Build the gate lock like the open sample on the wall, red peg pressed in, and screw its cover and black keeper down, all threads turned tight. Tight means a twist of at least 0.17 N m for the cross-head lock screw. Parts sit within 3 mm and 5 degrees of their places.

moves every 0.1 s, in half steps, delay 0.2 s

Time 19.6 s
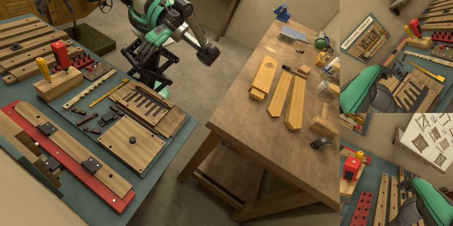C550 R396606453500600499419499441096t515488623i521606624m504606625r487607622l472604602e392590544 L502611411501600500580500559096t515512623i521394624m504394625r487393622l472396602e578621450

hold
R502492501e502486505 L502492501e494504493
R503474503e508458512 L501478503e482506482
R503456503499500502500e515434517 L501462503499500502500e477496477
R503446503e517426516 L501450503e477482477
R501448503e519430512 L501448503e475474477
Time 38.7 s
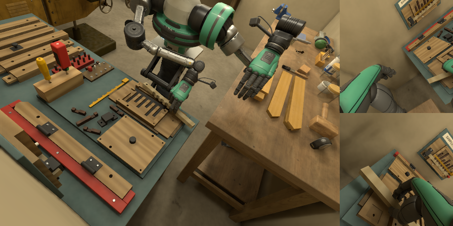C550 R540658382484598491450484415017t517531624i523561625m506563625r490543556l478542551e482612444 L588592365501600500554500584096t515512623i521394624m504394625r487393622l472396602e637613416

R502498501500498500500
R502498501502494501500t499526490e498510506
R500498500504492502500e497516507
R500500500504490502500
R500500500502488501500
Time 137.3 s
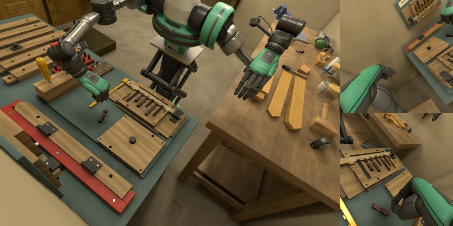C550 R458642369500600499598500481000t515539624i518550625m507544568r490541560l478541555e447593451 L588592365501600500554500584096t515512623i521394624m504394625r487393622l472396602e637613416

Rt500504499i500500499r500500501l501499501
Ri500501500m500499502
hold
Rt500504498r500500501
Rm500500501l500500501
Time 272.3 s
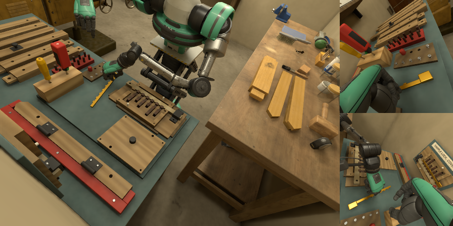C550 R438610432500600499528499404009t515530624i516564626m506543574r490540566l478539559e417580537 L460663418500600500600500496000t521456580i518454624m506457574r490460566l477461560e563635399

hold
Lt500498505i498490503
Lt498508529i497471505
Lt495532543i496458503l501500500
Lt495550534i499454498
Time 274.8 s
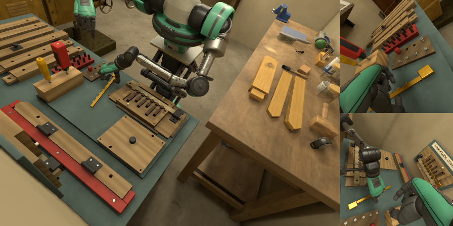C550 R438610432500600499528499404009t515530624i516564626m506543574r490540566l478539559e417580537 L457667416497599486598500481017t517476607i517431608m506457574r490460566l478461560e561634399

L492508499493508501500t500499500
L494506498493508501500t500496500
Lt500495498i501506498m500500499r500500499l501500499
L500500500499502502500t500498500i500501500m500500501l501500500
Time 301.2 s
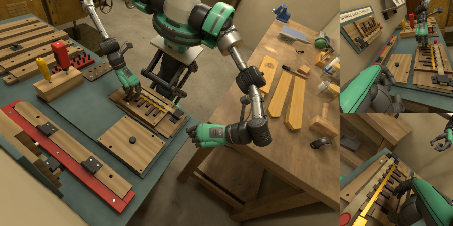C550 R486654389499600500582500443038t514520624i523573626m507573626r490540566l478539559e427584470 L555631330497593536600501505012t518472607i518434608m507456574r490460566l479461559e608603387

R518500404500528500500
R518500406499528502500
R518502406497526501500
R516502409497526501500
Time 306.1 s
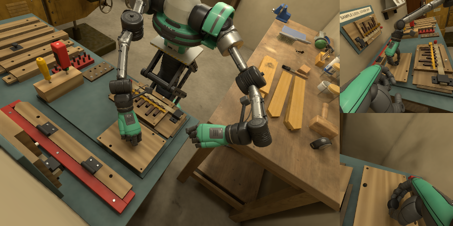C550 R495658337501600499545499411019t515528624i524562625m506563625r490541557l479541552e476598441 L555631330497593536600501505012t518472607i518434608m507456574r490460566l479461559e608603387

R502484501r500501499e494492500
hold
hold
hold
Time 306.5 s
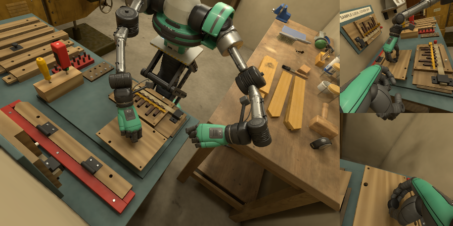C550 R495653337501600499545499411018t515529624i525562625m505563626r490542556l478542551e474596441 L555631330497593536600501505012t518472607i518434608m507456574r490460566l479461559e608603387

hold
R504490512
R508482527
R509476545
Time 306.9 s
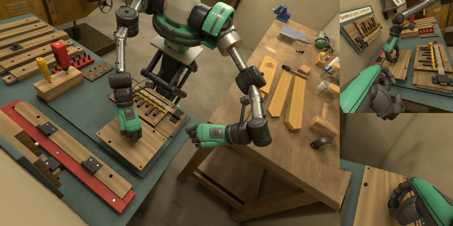C550 R495653338501600499545499411018t515529624i525562625m505563626r490542556l478542551e471596441 L555631330497593536600501505012t518472607i518434608m507456574r490460566l479461559e608603387

R510476558
R512480570e418492535
R515486578e426494538
R516492580e433488541
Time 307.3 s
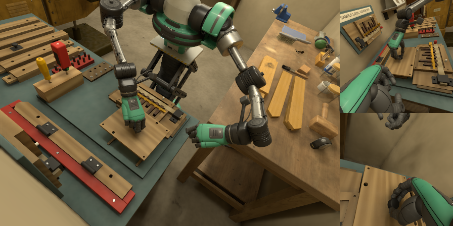C550 R498649350500600499545499411018t515529624i525562625m505563626r490542556l478542551e452593448 L555631330497593536600501505012t518472607i518434608m507456574r490460566l479461559e608603387

R514494582e446486536
R514496582t502526490i497485494r499501500e452486537
R514496582e457486536
R514496582e462490534
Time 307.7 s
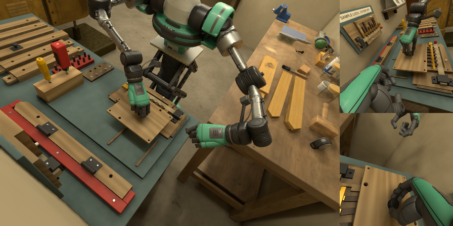C550 R501648370501600498545498411018t515529624i525562625m505563626r490543556l478542551e439590457 L555631330497593536600501505012t518472607i518434608m507456574r490460566l479461559e608603387

R513494579e464492535
R511496572498498499500e468494535
R511496563496498498500e471498533
R508504544496498498500e482504523
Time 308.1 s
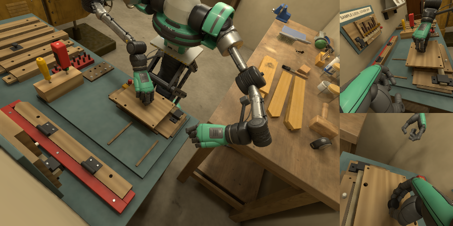C550 R504648384501600498545497411018t515529624i525562625m505563626r489543556l478542551e431588465 L555631330497593536600501505012t518472607i518434608m507456574r490460566l479461559e608603387

R506518528498498499500e491510511
R502518512
R501516503
hold
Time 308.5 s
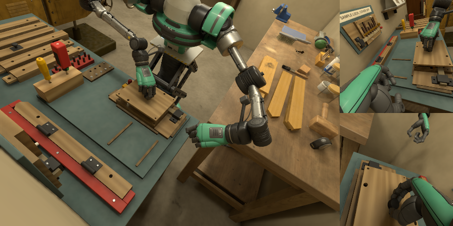C550 R505651391502600495546495411018t515529624i525562625m505563626r489543556l478542551e428590468 L555631330497593536600501505012t518472607i518434608m507456574r490460566l479461559e608604387

R502500501
hold
hold
R500500500
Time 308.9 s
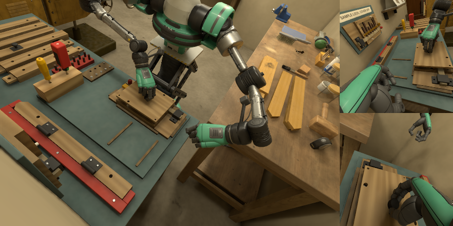C550 R505652391502600496546495411018t515529624i525562625m505563626r489543556l478542551e428590468 L555631330497593536600501505012t518472607i518434608m507456574r490460566l479461559e608603387

R500504500499502502500
R499506502
R501504503
R500504500
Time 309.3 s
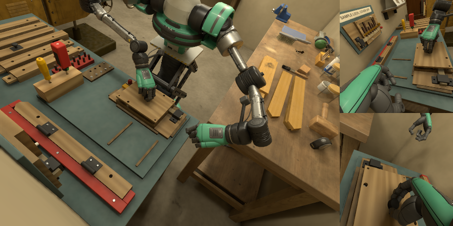C550 R505653391501600495545495411018t515529624i525562625m505563626r489543556l478542551e428591468 L555631330497593536600501505012t518472607i518434608m507456574r490460566l479461559e608603387

R500504500
hold
hold
hold
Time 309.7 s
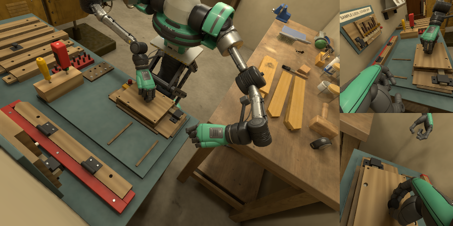C550 R505654391501600495545495411018t515529624i525562625m505563626r489543556l478542551e429592468 L555631330497593536600501505012t518472607i518434608m507456574r490460566l479461559e608603387

hold
R500502500
R500506500
R499508502
R499508502
R500506500
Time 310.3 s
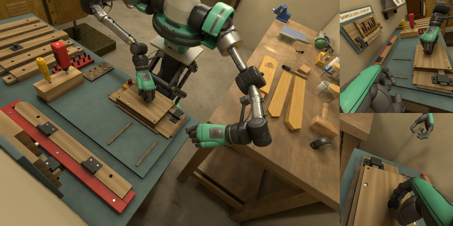C550 R505656391501600495546495411018t515529624i525562625m505563626r489543556l478542551e429593468 L555631330497593536600501505012t518472607i518434608m507456574r490460566l479461559e608603387

R502504501
hold
hold
R499498502
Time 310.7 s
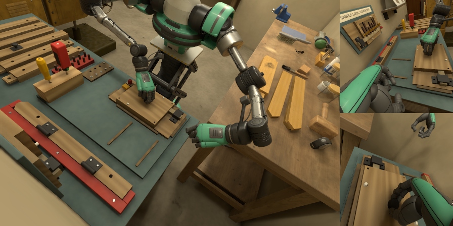C550 R505657391501600495545495411018t515529624i525562625m505563626r489543556l478542551e429594468 L555631330497593536600501505012t518472607i518434608m507456574r490460566l479461559e608603387

R497498501
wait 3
R499500502t502514496i498492498m500492497
Rt499500500i500499500m500499500
Rt500499500i500501500m500501500
Rt500499500i500501500m500501500
Rt500499500i500502500m500502500
Rt500498500i500502500m500502500
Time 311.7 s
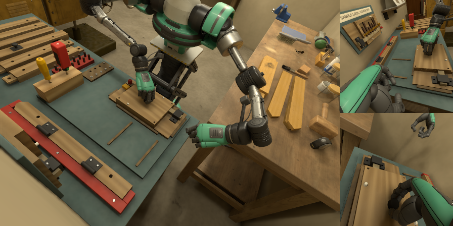C550 R505657391501600495545495411022t515527624i525564625m505565626r489543556l478542551e429594468 L555631330497593536600501505012t518472607i518434608m507456574r490460566l479461559e608603387

R500500500t500494500i499507500m500508499r500498503l500499503
Rt500495500i499507500m501507499r501497504
Ri499505500m501504499r500498507l501498506
Rl501499504
Rr500500504l500500503
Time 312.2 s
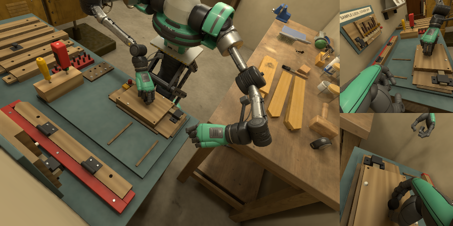C550 R505657391501600495545495411035t515522624i524571626m506572625r490541560l478540553e429594468 L555631330497593536600501505012t518472607i518434608m507456574r490460566l479461559e608603387

Rl500500502
R500494500r500500502
R500482500
R500470500l501500501
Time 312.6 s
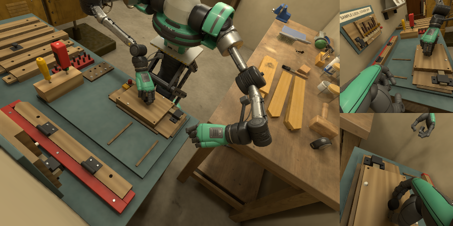C550 R505657391501600495545495411036t515521624i524572626m506572625r490540565l478539558e429593468 L555631330497593536600501505012t518472607i518434608m507456574r490460566l479461559e608603387

R499464502
R500468500
R502484501
hold
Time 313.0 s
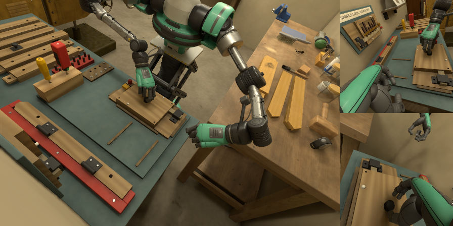C550 R505650391501600495545495411036t515521624i524572626m506572625r490540566l479539559e428590468 L555631330497593536600501505012t518472607i518434608m507456574r490460566l479461559e608603387

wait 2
Ri500501500m500499500
Rt500492502i498510502m499491496
Rt500480502i495522502m499479480
Rt500472499i493528498m500474461
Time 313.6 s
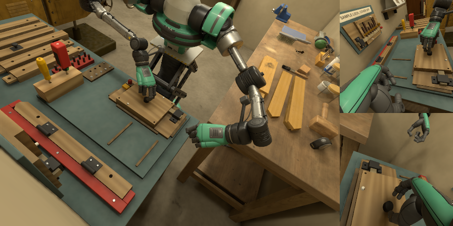C550 R505650391501600495545495411038t514519625i523575626m506569624r490540566l479539559e428590468 L555631330497593536600501505012t518472607i518434608m507456574r490460566l479461559e608603387

Rt501476497i494521496m500483458
hold
hold
Rm501500497
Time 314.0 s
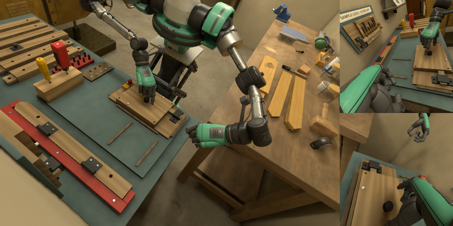C550 R505650391501600495545495411069t515490624i516605624m506543578r490540566l479539559e428590468 L555631330497593536600501505012t518472607i518434608m507456574r490460566l479461559e608603387

hold
R490500509t500509501i499495501m500500499e491492511
R474506526500502500500t500511501i499490501e480494528
R462510540t500512501i500488501e471500544
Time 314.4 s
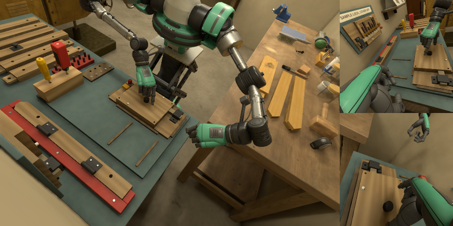C550 R504650392501600495546495411068t515491624i516604624m506543575r490540566l479539559e427590469 L555631330497593536600501505012t518472607i518434608m507456574r490460566l479461559e608603387

R454512548498504499500t500510497i500487494e465506557
R451512551498504499500t500511490i500487488e464504565
R451512551500504500500t500513483i501488484
R451512549500504500500i501490489
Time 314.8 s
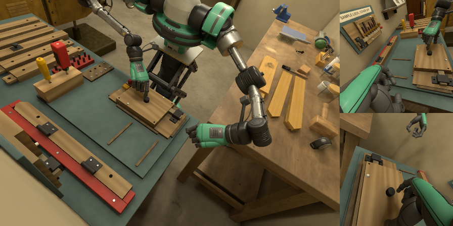C550 R494653401501600494543494410042t516507621i515584619m506543575r490540566l479539559e420590481 L555631330497593536600501505012t518472607i518434608m507456574r490460566l479461559e608604387

R451512549499504497500t500510491i501490494
R451512551t501510497i501490499
R449512550500504500500t502510499i501495500
R450512548500504500500t501508500i500495500
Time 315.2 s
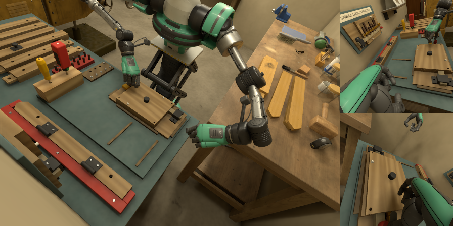C550 R484655412502600493541493409021t516521607i517571608m506543574r490540566l479539559e415591498 L555631330497593536600501505012t518472607i518434608m507456574r490460566l479461559e608604387

R451512549500504500500t500500499i501497499e495494576
R451510549500504500500t500507496i502486494m500500497r500500498l500500499e498490579
R451508549498504499500t500499500i500498500m500501500r500500501l500500501
R451506551499504497500t501501501m500500501r500500501
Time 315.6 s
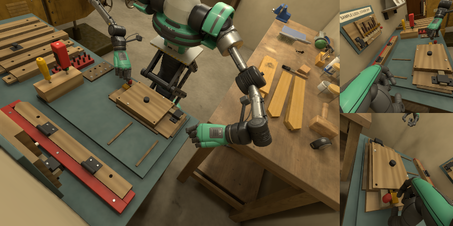C550 R471658424502600492537492408007t517530604i518560605m506543573r490540565l479539559e413590515 L555631330497593536600501505012t518472607i518434608m507456574r490460566l479461559e608603387

R449502550501504498500t500504500i500498500m500500501r501500500l500499500
R449500550500504500500t502514494i503486493m500500497r500500497l500500497
R451502551500504500500t500499501i500502501m500500501r500499500l501500500
R451504549500504500500m500500501r500500501l500500501
